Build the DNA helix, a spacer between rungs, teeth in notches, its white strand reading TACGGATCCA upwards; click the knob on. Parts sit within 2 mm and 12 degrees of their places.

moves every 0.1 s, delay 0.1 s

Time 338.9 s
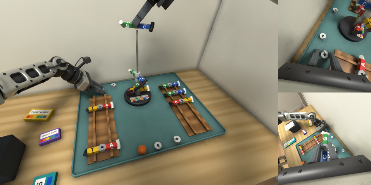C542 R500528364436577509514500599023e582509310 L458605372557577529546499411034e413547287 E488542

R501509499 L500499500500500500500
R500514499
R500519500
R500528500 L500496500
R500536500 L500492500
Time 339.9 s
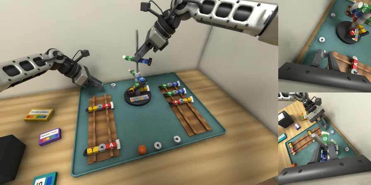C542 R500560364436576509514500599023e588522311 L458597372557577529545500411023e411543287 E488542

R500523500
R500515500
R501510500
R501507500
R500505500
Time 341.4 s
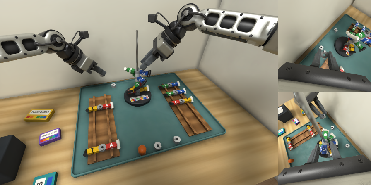C542 R507565363436576505508500600034e592526309 L464577373546577545570500429023e407526284 E488542

R533500516500483500500 L517461500499481500500
R532505518500483499500 L517461499499480500500
R527507517500485499500 L518462499500480500500
R522506515500488500500 L519462499500481499500
R516504511500492500500 L520463499500481499500
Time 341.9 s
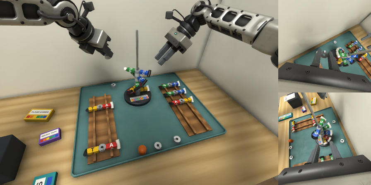C542 R525566372437577485478500597034e585529313 L474554372525577559592500461023e419500282 E488542

R510502507500495500500 L520463498500480500500
R505501503 L522463497500480500500
L523465498500481500500
L524467498500481500500
L525469497500481500500
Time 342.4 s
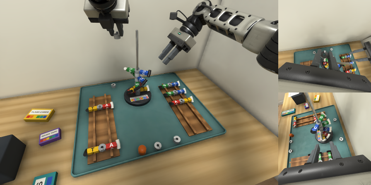C542 R527566374438576482473500596034e581530314 L486534371502576564600500496023e440488280 E488542

L525475496500484500500
L524482497500488500500
R500500501 L519491498500493500500
L513497498500497500500
L506500499
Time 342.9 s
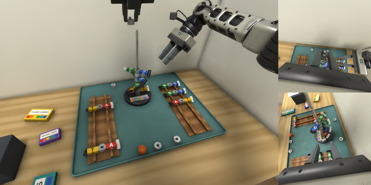C542 R527566374438577483473500596034e581530314 L497526369490577563599500516023e455487279 E488542

L502500500
hold
hold
L504501495500499500500
L508502490
L509502490
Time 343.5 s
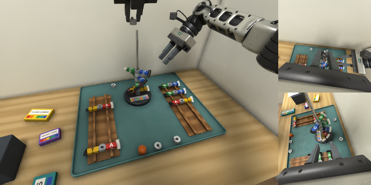C542 R527566374438577483473500596034e581530314 L498526368489577563599500517023e457487279 E488542

L506504493
R500500500 L502506497
L500506500
L500507500
L500509500
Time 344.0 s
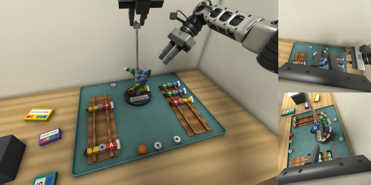C542 R527566374438577483473500596034e581530314 L501529365489577563599500517023e457486278 E488542

L500512500
L500518500e495505505
L500526500
L500533501
L500541500e494515511
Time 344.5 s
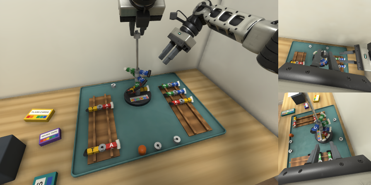C542 R527566374438577483473500596034e581530314 L501537365489577563599500517023e456488280 E488542

L500547500e493519514
L500544501e493521514
L500537500e496519512
L500529500
L500521500e498511506
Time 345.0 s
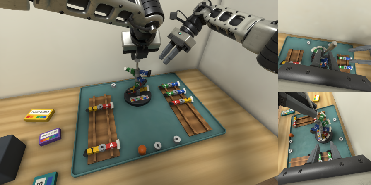C542 R527566374438577483473500596034e581530314 L501560365489577563599500517023e453498287 E488542

L500514500e496510505
L500510500500500499500e496509505
L500506500
L500504500
hold
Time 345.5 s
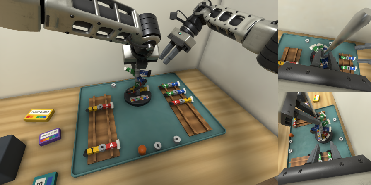C542 R527566374438577483473500596034e581530314 L501567365490577563599500517023e452502289 E488542

hold
hold
R503502496500499500500 L500501500500500500511
R506505490 L500500499
R509510480500498500500 L501498495
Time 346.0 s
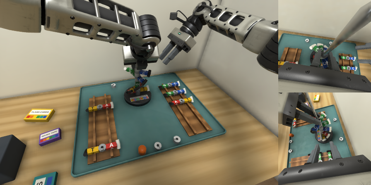C542 R528567373438577482473500596034e582530314 L501568365489577564599500517027e452502289 E488542

R510514469500496500500 L502494491
R505515460500495500500e536503480 L502491486500501500500
R496515455500494500500 L499491482500503500500
R487514454500494500500 L490496485500506500500
R480512455500494500500 L479503491500509500500
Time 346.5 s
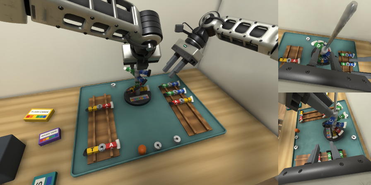C542 R530573356440577478466500594034e599532305 L501564359491576564599500515034e450498287 E488542

R474510457500494500500 L469510496499513500500
R470508458499494500500 L462514499499517500500
R468507461499494500500 L458517502500518500500e450506492
R466507462500494500500 L458519503500518500500
R465507464500494500500 L459519504500518500500
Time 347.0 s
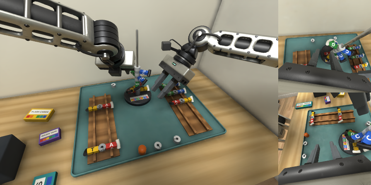C542 R516579333443577472456500590034e603534302 L484570357507577564599500489034e427497284 E488542

R464506465499494501500 L459520505500518500500e452526489
R463506467500494501500 L459520506500518500500e457528488
R462507467500494500500 L461520507500518500500e465528488
R462508468500494500500e471498517 L467518507500515501500
R462508470500495500500 L474516506501512501500
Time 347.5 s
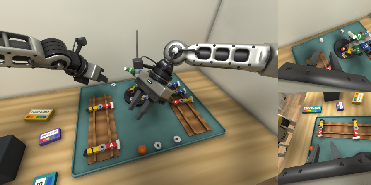C542 R496583314446577466446500584034e593535309 L463581360528577558590499457034e404510278 E488542

R462509471500495500500 L483512504501508500500
R463512473500495500500 L489509503500504500500
R469515478500496500500
R477516484500497501500 L499501501
R486513491500498501500
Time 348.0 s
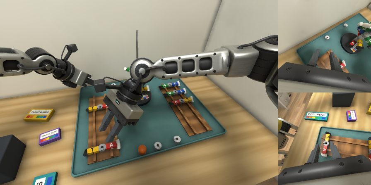C542 R476589299450577461439500579034e575536317 L454587362535576554584499446034e398519276 E488542

R494510496
R498506499
hold
hold
hold
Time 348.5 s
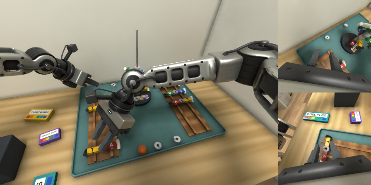C542 R472594297450577460437500578034e571539317 L454587362535577554584500446034e398519276 E488542

R501507500
R501514501
R500516501500501500500
R500513500
R500509500
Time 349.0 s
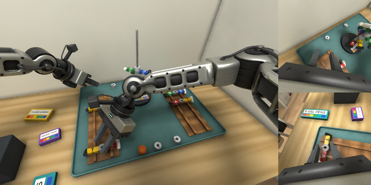C542 R472599297450577460438500578034e571542317 L454587362535577554584500446034e398519276 E488542

R500505500
R500502500
hold
R500500500500500500466
hold
hold
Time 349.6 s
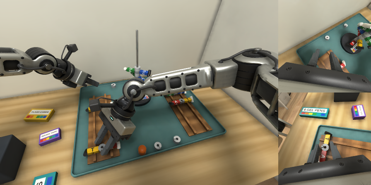C542 R472601297450577460438500578034e570543317 L454586362535577554584500446034e398519276 E488542

hold
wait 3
R500496500
R500492500
R500486500
R500482500e501487501
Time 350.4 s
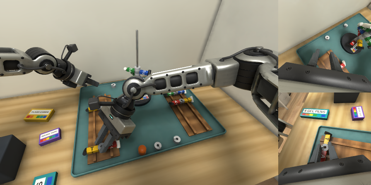C542 R472599297450577460438500578023e571542317 L454586362535577554584500446034e398519276 E488542

R500484500
R500489500
R500494500
hold
hold
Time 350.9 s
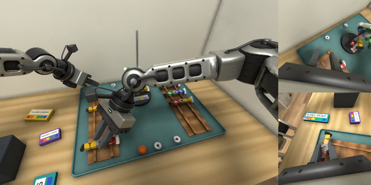C542 R472593297450577460438500578023e571538317 L454587362535577554584500446034e398519276 E488542

hold
R500499501500502500500
R500496501500505500500
R499490501500509500500
R499486502500513500500
R499483505500517500500
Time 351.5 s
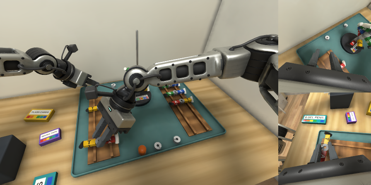C542 R472590297446577465446500584023e572536317 L454587362535577554584500446034e398519276 E488542

R499481506500519500500
R500481506500519500500
R501481507500519500500
R501481508499519500500
R501481509499519500500e502474494
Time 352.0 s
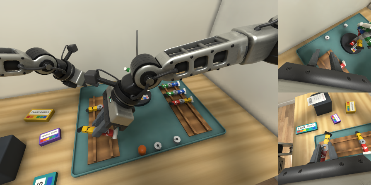C542 R472580301437577486478500598023e577524315 L454587362535577554584500446034e398519276 E488542

R501483509500519500500
R502482509500519500500
R503482510500520500500
R503483512500520500500
R503483512500519500500
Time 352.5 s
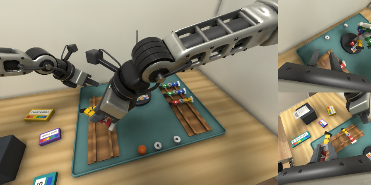C542 R473570306436576509514500599023e578512312 L454587362535577554584500446034e398519276 E488542

R503483512500519500500
R503483512500519500500
R504484512499519500500e493483494
R505484513499520500500
R505484513500520500500
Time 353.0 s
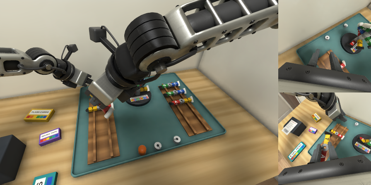C542 R475561313443577531548500588023e576504310 L454587362535577554584500446034e398519276 E488542

R505484513500519500500
R505485514500519500500
R506485514500519500500
R506485513500519499500
R506485514500519500500
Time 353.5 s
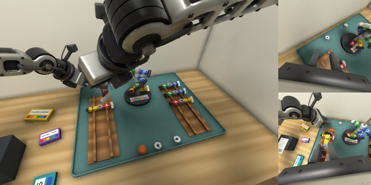C542 R478552320458577549576500565023e571497307 L454587362535577554584500446034e398519276 E488542

R506485514501519500500e488485493
R507486514500519500500e487485492
R507486514500519500500
R507487514500519500500
R507487514500519500500
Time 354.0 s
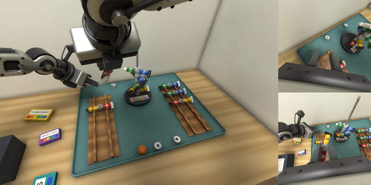C542 R482544328478577560594500534023e565490304 L454587362535577554584500446034e398519276 E488542

R507487514500519499500
R507487514500519499500
R507487515501519500500
R508488515501519500500
R508488514500519500500
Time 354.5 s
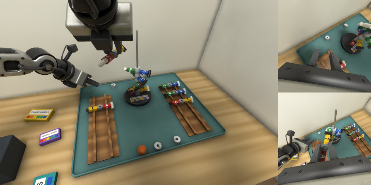C542 R486537335501576564600500498023e558486301 L454587362535577554584500446034e398519276 E488542

R508488514500519500500
R508489515500519500500
R508490514500519500500
R508490514501519500500
R507490515501519500500
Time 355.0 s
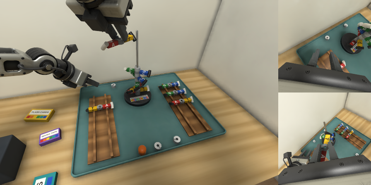C542 R490531343524577559593500463023e549485300 L454587362535577554584500446034e398519276 E488542

R507491515500518500500
R508492515500518500500e481502497
R508493515500519500500e478500493
R507493514500518500500e477502494
R507495514501516500500e480507499
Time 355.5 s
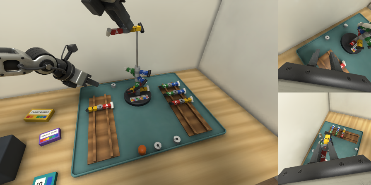C542 R495527351543577547574500433023e539486299 L454587362535577554584500446034e398519276 E488542

R506498514501513500500e484510502
R505500513500508500500
R504500510
R503501506
hold
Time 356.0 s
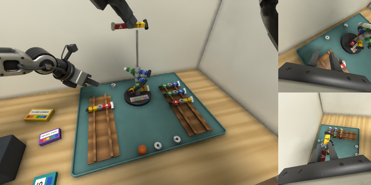C542 R497526358550577540562500422023e532490299 L454587362535577554584500446034e398519276 E488542

hold
hold
R503500505500501500500 L502495499
R506500509 L505490496
R508501511 L514487491
R508501511 L524487485
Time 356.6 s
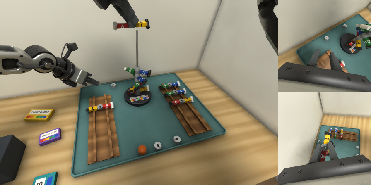C542 R499526360551577539561500421023e532491300 L455584362535576554584500446034e398518275 E488542

R508503511 L533489479
R507504510 L539493474
R504505506 L541496473
R501505501 L542498473
R500507499 L542500473e519491510
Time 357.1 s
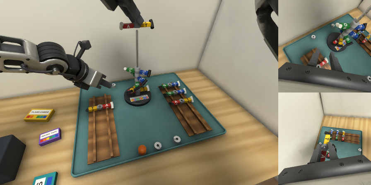C542 R502528365551577539561500421023e533492302 L472580350535577554584500446034e404508277 E488542

R500508499 L542502473e519495511
R500512500 L542503473e521500513
R499516500 L541504472e523503514
R500524500 L541505473e526504515
R500530500 L541507473e529506516
